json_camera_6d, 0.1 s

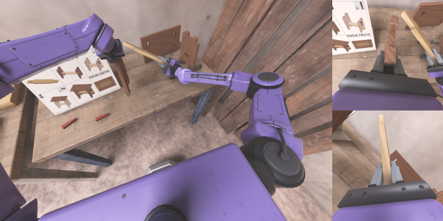R -39 -312 687, -69 -60 40, 40 -78 -49, 22. L -234 -250 525, -17 -13 98, 96 -22 14, 22. Base. Head -19 59. Camera 603, 0 -52 -86
{"right": {"position": [-0.039, -0.312, 0.687], "rotation": [-0.603, 0.181, -0.777, 0.396, -0.777, -0.489], "gripper": 0.022}, "left": {"position": [-0.234, -0.250, 0.525], "rotation": [-0.200, -0.966, -0.166, 0.965, -0.224, 0.139], "gripper": 0.022}, "base": [0.000, 0.000, 0.000], "head": [-0.329, 1.026]}

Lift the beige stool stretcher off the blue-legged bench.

{"right": {"position": [-0.014, -0.303, 0.673], "rotation": [-0.580, 0.364, -0.729, 0.263, -0.763, -0.590], "gripper": 0.000}, "left": {"position": [-0.234, -0.249, 0.523], "rotation": [-0.199, -0.965, -0.170, 0.965, -0.224, 0.140], "gripper": 0.000}, "base": [0.000, 0.000, 0.000], "head": [-0.329, 1.026]}
